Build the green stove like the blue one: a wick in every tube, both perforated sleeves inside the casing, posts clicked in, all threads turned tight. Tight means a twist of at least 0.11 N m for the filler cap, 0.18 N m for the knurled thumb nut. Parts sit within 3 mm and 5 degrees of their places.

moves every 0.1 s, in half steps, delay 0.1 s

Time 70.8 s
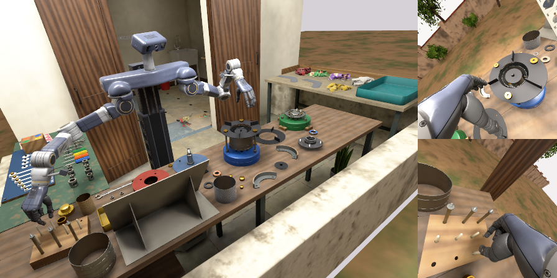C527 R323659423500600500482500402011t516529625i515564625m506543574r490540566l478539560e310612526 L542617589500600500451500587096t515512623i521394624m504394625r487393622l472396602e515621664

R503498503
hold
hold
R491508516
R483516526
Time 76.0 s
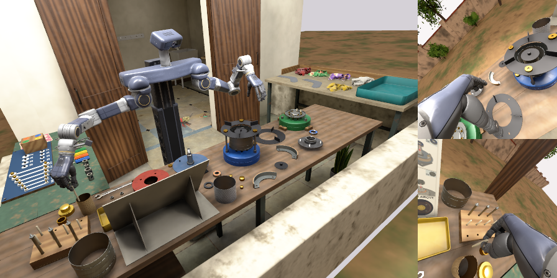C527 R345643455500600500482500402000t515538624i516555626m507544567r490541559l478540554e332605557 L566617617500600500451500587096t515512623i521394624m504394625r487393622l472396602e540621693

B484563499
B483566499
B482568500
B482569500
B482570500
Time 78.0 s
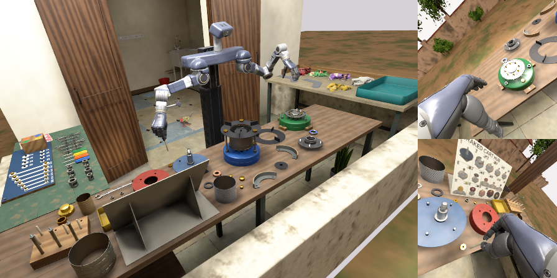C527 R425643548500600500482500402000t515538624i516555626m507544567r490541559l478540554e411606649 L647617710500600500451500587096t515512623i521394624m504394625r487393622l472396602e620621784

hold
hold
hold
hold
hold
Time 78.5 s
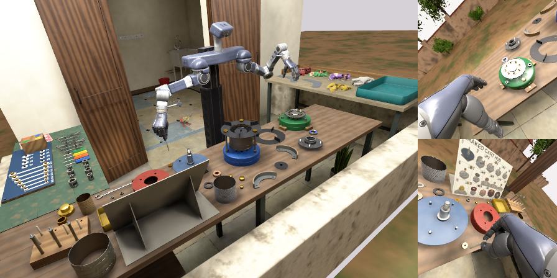C527 R425643548500600500482500402000t515538624i516555626m507544567r490541559l478540554e412606650 L647617709500600500451500587096t515512623i521394624m504394625r487393622l472396602e621621785

hold
hold
hold
hold
R527494515500496500500 L500502506
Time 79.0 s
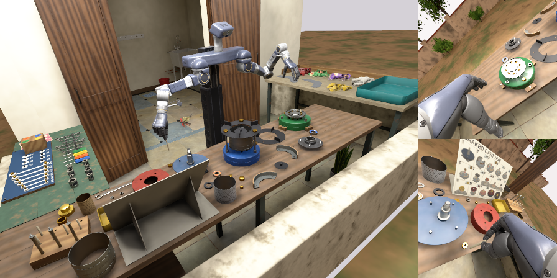C527 R425643549500600500482500402000t515538624i516555626m507544567r490541559l478540554e412606650 L647617710500600500451500587096t515512623i521394624m504394625r487393622l472396602e621621785

R556488531500492500500 L502502509
R579484544498488499500e491498518 L502502509
R592482551498488499500
R595482554500486500500
R596482552500486500500e501496498
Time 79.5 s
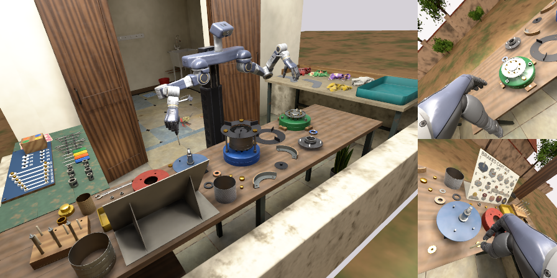C527 R446639560500600499492499400000t515538624i516555626m507544567r490541559l478540554e410606654 L647617711500600500451500587096t515512623i521394624m504394625r487393622l472396602e620621785

R596482550501486498500e502490492
R598482553501486498500e503490488
R598482553500486500500e508490479
R596482552500486500500e512488472
R596482552501486498500e515486467
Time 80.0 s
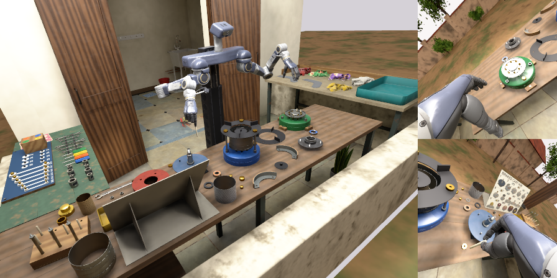C527 R473635574500600498505498400000t515538624i516555626m507544567r490541559l478540554e412603650 L647617711500600500451500587096t515512623i521394624m504394625r487393622l472396602e620621785

R598484553501486498500
R598488553500486500500
R598490551500486500500e533486445
R598494551501486498500e540482442
R596496552501486498500e551484439
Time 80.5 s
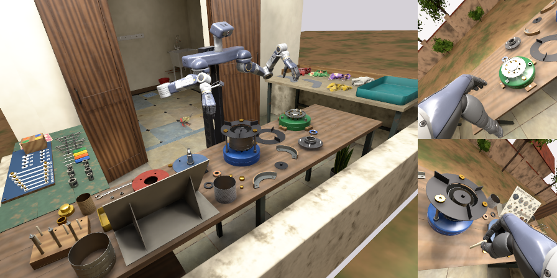C527 R500632588501600498518498402000t515538624i516555626m507544567r490541559l478540554e420599636 L647617711500600500451500587096t515512623i521394624m504394625r487393622l472396602e620621785

R596498552500486500500e563486434
R596500552500486500500e571484434
R598498553500486500500e582484435
R598498553499486498500e586488440
R598500553499486498500e593484446
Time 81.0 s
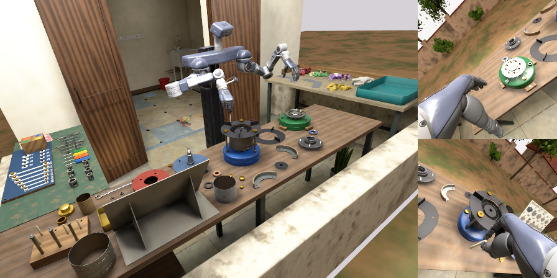C527 R527632602502600497531497405000t515538624i516555626m507544567r490541559l478540554e440595619 L647618711500600500451500587096t515512623i521394624m504394625r487393622l472396602e620621785

R596500552500486500500
R596498552500486500500
R596498552499486498500e609488471
R596498552499486498500e609490479
R598498553500486500500e615490489
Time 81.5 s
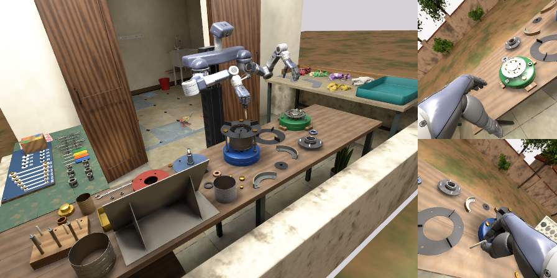C527 R554632616503600497543496410000t515538624i516555626m507544567r490541559l478540554e469591609 L647617711500600500451500587096t515512623i521394624m504394625r487393622l472396602e620621785

R598500553500486500500e609492496
R596500552499486498500e606494507
R594502552499486498500e600494514
R594504552501486498500
R596502552501486498500
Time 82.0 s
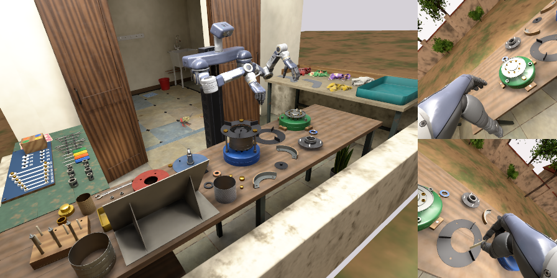C527 R581632630503600497555496416000t515538624i516555626m507544567r490541559l478540554e498590612 L648617711500600500451500587096t515512623i521394624m504394625r487393622l472396602e620621785

R594506552498486499500e594500535
R594506552498486499500e589500540
R596506552499486498500e583504545
R594508552499486498500e578502550
R594508550499486498500e574502555
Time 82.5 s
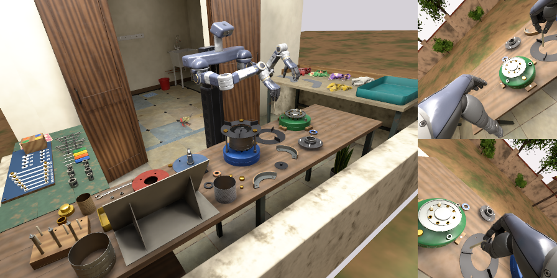C527 R608635644503600496565495424000t515538624i516555626m507544567r490541559l478540554e522590623 L647618711500600500451500587096t515512623i521394624m504394625r487393622l472396602e620621786

R594506550499486498500e571506560
R594506550499486498500e571508569
R594508550501486498500e563506573
R590508549501486498500e561506581
R576506541499488498500e550504575
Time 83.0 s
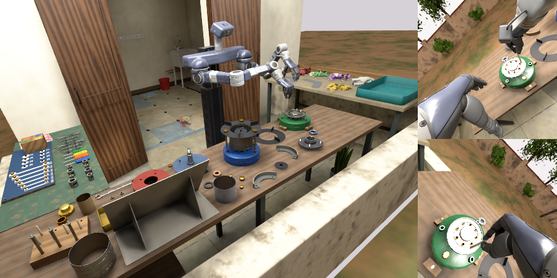C527 R634637658503600497574495433000t515538624i516555626m507544567r490541559l478540554e541591643 L647618711500600500451500587096t515512623i521394624m504394625r487393622l472396602e620621785

R556502530499492498500
R529500514
R507500504501498498500
L496498499
hold
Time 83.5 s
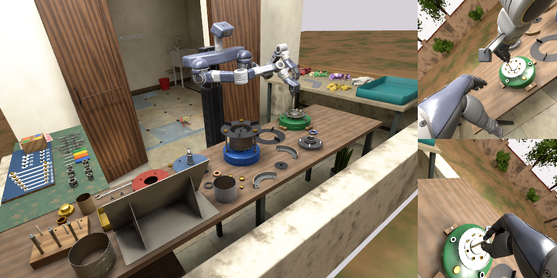C527 R642638662504600496577494436000t515538624i516555626m507544567r490541559l478540554e546592651 L647618711500600500451500587096t515512623i521394624m504394625r487393622l472396602e620621785

hold
hold
hold
hold
R494498498
hold
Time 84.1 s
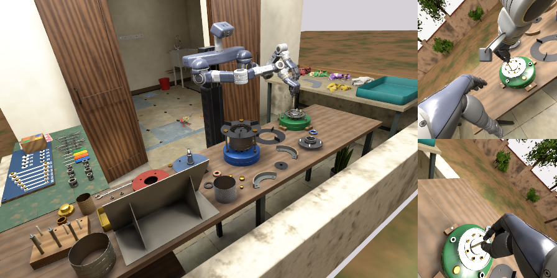C527 R642638662504600496577494436000t515538624i516555626m507544567r490541559l478540554e545592651 L648618711500600500451500587096t515512623i521394624m504394625r487393622l472396602e620621785

hold
R496498501
hold
R496500499498500499500
R494514500494500498500
R491530502490500499500
R491534502490500499500
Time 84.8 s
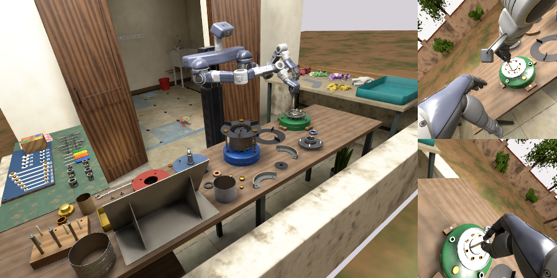C527 R642640662505600493577492437000t515538624i516555626m507544567r490541559l478540554e545593650 L647618711500600500451500587096t515512623i521394624m504394625r487393622l472396602e620621785

R493530502
R496524501498500499500
R496518499
R494520500
R496512499t500504499m500500499
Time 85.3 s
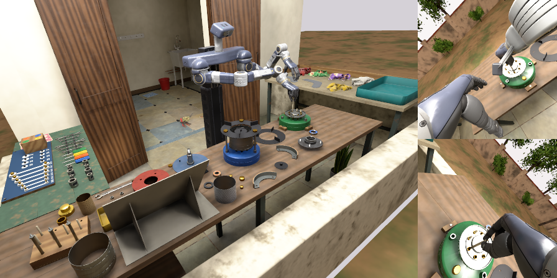C527 R641647662505599490577490437000t515540624i517552625m507544567r490541559l478540554e545597651 L647617711500600500451500587096t515512623i521394624m504394625r487393622l472396602e620621785

R498500499r500501499
hold
hold
hold
R498478501
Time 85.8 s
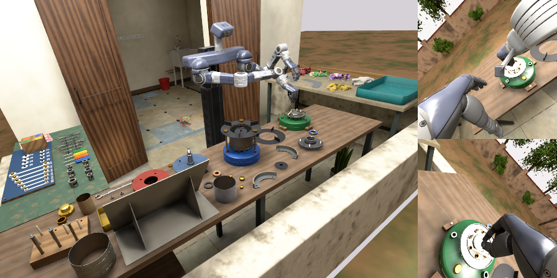C527 R641648662505599490577490437000t515540624i517552625m507544566r490542559l478540554e545597650 L647618711500600500451500587096t515512623i521394624m504394625r487393622l472396602e620621785

R498460499t500502499i500497499
R496452501m500500501r500500501e502474501
R496456501l501500501e499472502
R496470501m500500501e505486505
R498488499m500500501r500499501e501498504
